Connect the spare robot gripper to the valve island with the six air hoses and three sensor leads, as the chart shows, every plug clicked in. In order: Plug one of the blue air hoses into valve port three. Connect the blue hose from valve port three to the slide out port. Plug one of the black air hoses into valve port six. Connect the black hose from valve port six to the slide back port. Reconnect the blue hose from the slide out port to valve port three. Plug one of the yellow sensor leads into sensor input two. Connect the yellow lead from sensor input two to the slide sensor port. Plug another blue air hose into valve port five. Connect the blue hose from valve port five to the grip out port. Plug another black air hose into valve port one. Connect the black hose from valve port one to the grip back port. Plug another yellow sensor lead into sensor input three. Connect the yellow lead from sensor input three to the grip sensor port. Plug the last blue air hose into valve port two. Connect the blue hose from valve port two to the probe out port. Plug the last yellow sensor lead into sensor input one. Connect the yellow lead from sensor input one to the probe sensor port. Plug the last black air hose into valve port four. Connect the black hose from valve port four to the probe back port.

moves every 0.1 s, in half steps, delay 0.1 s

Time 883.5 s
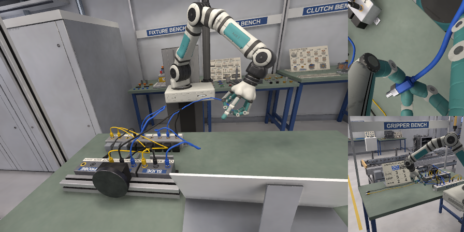C524 R558580414460591508581539455011t500485632i599468641m508510630r494511630l401468640e534468483

R486508505475562471500
R486508505479562469500
R486508505483562467500
R486508505485562466500
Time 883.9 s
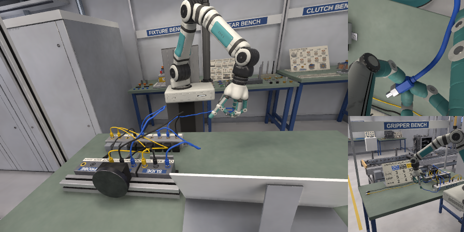C524 R556582415484599503556512418011t500485632i599468641m508510630r494511630l401468640e526464489

R486510505490564467500
R486510505495564466500
R484510505498560466500
R474512511500552470500
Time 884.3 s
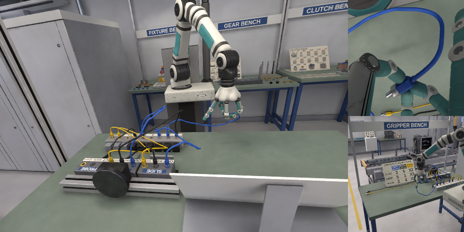C524 R555585415509600499512498401011t500485632i599468641m508510630r494511630l401468640e519461493

R463516519502542477500
R449518531503528482500
R434522541502514491500
R422526546500506497500
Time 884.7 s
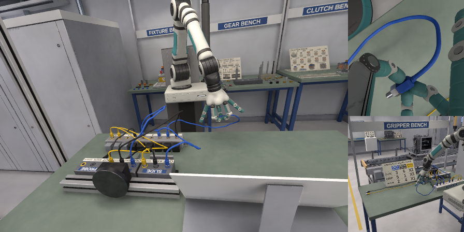C524 R546589420524597496484499401011t500485632i599468641m508510630r494511630l401468640e514459497

R417528550
R421530548
R428536546
R440542533
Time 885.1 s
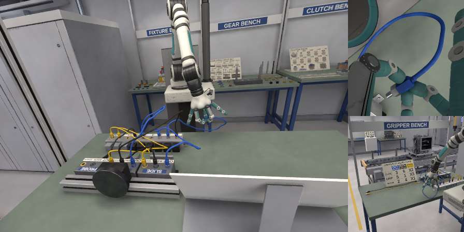C524 R529596430525597495483499401011t500485632i599468641m508510630r494511630l401468640e509458499

R454548518
R466546499
R470538483500500500500
R472526471
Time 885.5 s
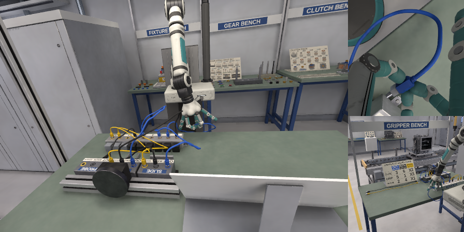C524 R520606432525597495483499401011t500485632i599468641m508510630r494511630l401468640e507461491

R473516467
R476506469
R481502478
R490500490
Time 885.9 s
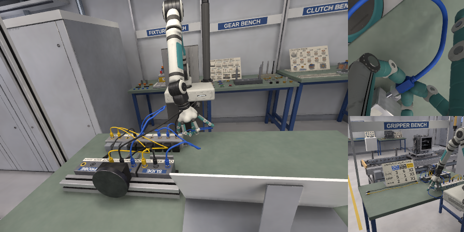C524 R515609425525597495483500401011t500485632i599468641m508510630r494511630l401468640e505464484

hold
hold
hold
hold
hold
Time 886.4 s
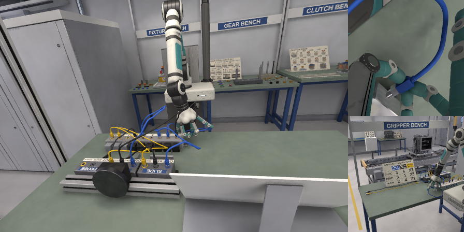C524 R514609424524597495483499401011t500485632i599468641m508510630r494511630l401467640e504464484

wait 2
R494508508
R489516514
R480514513
R477506508
R480500503
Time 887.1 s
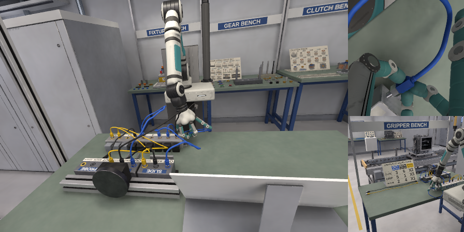C524 R512611426524597495483500401011t500485632i599468641m508510630r494511630l401467640e503464483

R490498497
R489494494
R488490493
R488486493
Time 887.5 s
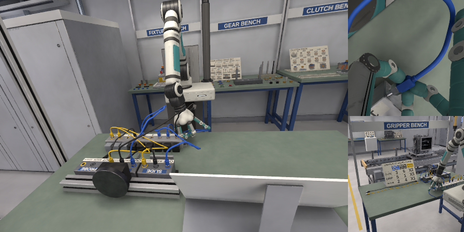C524 R510611426524597496483500402011t500485633i599468641m508510630r495511630l401467640e503464483

R488486496
R490490497
R491494498
hold
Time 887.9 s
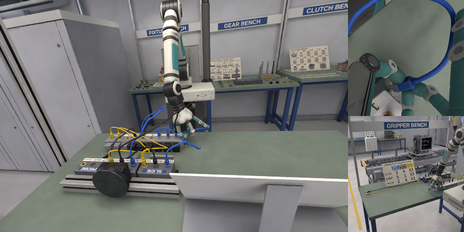C524 R510609425525597495483500402011t500485632i599468641m508510631r495511630l401467640e502464484

hold
hold
hold
hold
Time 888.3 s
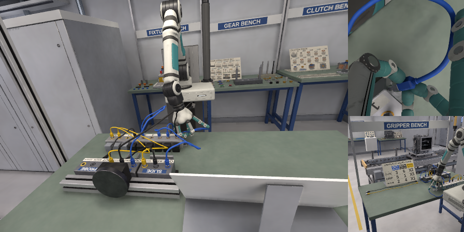C524 R510609425525597495482500402011t500485632i599468641m508510631r495511630l401467640e502464484

hold
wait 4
R490494493
R488494489
R488492489
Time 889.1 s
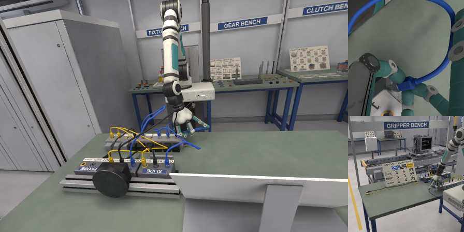C524 R509609424525597495482500402011t500485632i599468641m508511631r496511631l401466640e502464484

R488492493
R489492494
hold
hold
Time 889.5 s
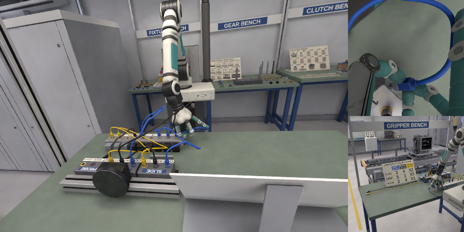C524 R509608424525597495482500402011t500485632i599468641m508511631r496511631l401466640e502464484

hold
hold
hold
hold
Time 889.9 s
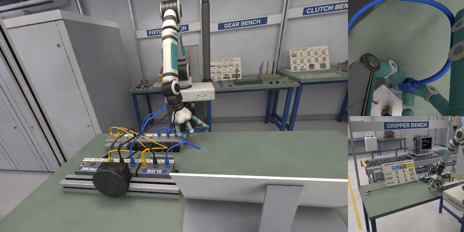C524 R509608424525597495482500402011t500485632i599468641m508511631r496511631l401466640e502464484

hold
hold
R488492493
R484488491
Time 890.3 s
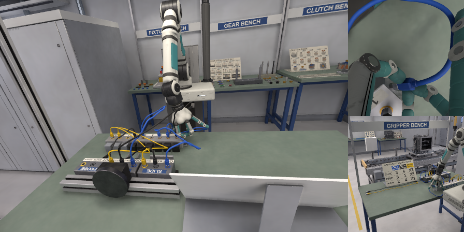C524 R508608424525597495482500402011t500486632i599468641m508511631r496512631l401466640e502464484

R483488490
R483490492
hold
hold
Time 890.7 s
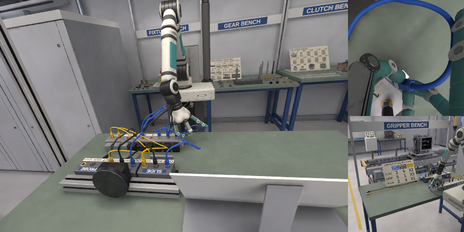C524 R506606423525597495482500402011t500485633i599468641m508511631r496512631l402465640e501464485

hold
hold
hold
hold
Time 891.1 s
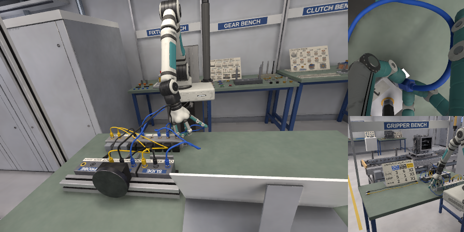C524 R506606423525597495482500402011t500485633i599468641m508511631r496512631l402465640e501464485

hold
hold
hold
hold
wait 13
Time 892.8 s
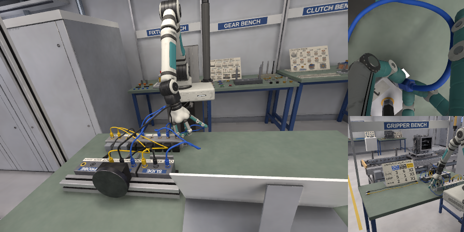C524 R506606423525597495482500402011t500485633i599468641m508511631r496512631l402465640e501464485

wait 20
R498494499
R504492501
R512486511498496499500
R520480523499498494500
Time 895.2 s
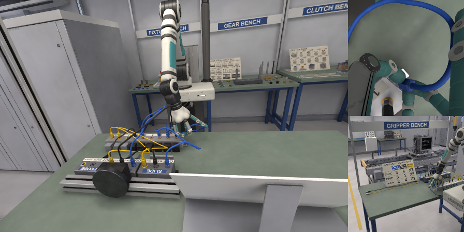C524 R507606423525597495482499402011t500485633i599468640m508511631r495512631l401465640e502463487

R525468539498498489500
R527458551496498485500
R520444553496500479500
R511430548498500473500
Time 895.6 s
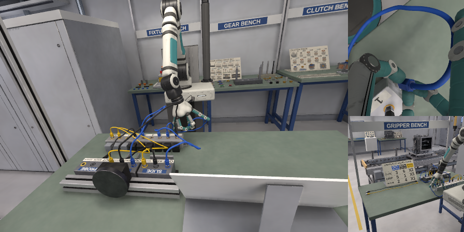C524 R513598431533594493483499401011t500485633i599468640m508511631r495512631l400468640e504458499

R497418540496500472500
R484412531495500474500
R468410523497498480500
R454410515500498490500
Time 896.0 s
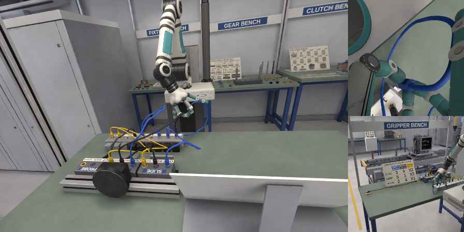C524 R512581439550586490482498402011t500485633i599468640m508511631r495512631l400468640e506455515

R444410508501500496500
R439414504
R432422497503504500500
R425432486503510500500
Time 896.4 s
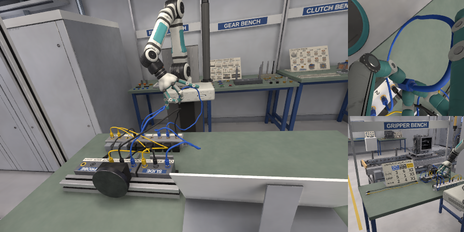C524 R499560440552584489481499402011t500485633i599468640m508511631r495512631l400468640e509455523

R418448473502518501500
R413462462502524501500
R410470457502528501500
R409472454500530500500
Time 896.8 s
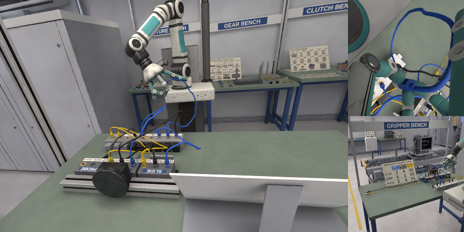C524 R483551434550585483468500405011t500485633i599468640m508511631r495512631l400468640e505455518

R411474452497530500500
R413478449497530500500
R416482442498530499500
R421488435497530498500
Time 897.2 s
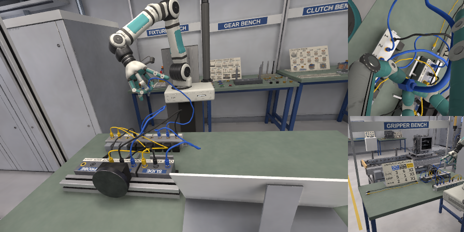C524 R464546423546584472448499415011t500485633i599468640m508511631r495512631l400468640e497457510

R426494429495530496500
R431498425492530497500
R431498423491530496500
R432498424492528494500
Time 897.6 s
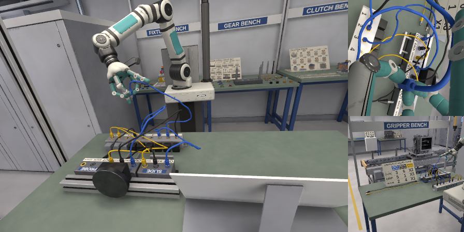C524 R448545407541582459431499428011t500485633i599468640m508511631r495512631l400468640e487460500

R432502424490528493500
R434506425490528493500
R437516427490526493500
R442528431489524494500
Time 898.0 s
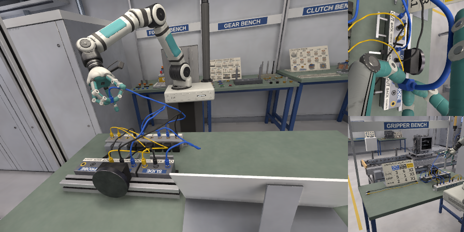C524 R433546390536577448418500443011t500485633i599468640m508511631r495512631l400468640e477467491

R447542435488524496500
R450552440488522496500
R461562453491516496500
R471568468492512497500
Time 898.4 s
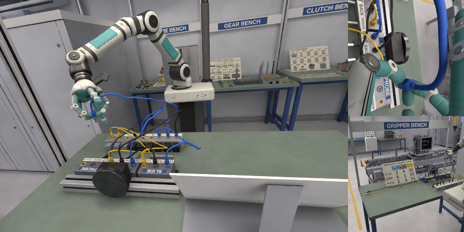C524 R421556376530572437410500457011t500485633i599468640m508511631r495512631l400468640e468476482

R484574485496508499500
R494580498497504500500
R500582503
R501580506
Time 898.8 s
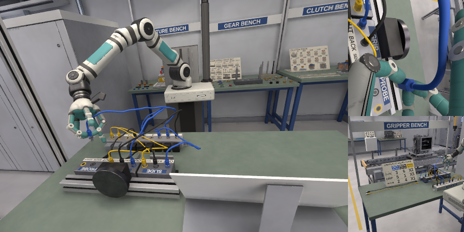C524 R417573372528570434408500461011t500485633i599468640m508511631r495512631l400468640e463482477

R501572506
R502566504
R503556502
R503544502
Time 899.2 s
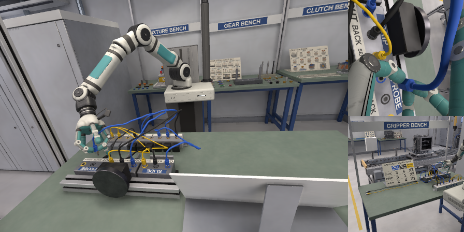C524 R417589373528570434408500461011t500485633i599468640m508511631r495512631l400468640e459488474

R500528503
R500514503
R502504501
hold
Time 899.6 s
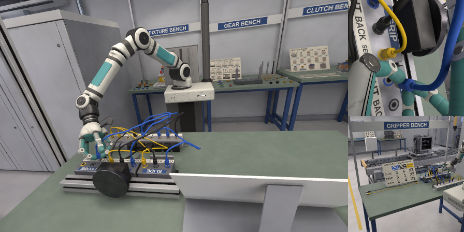C524 R417595373528570434408500461011t500485633i599468640m508511631r495512631l400468640e458490472

hold
hold
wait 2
R503496502
hold
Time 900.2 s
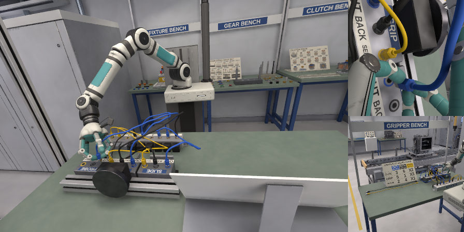C524 R417595373527570434408500461011t500485633i599468640m508511631r495512631l400468640e458490473

hold
hold
R502498501504500501500
R503498500510500503500
R504498501513500502500
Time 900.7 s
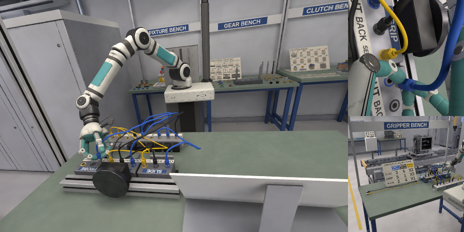C524 R417595373527571435408500461011t500485633i599468640m508511631r495512631l400468640e459490472

R504498501513500502500
R502498501509500502500
hold
hold
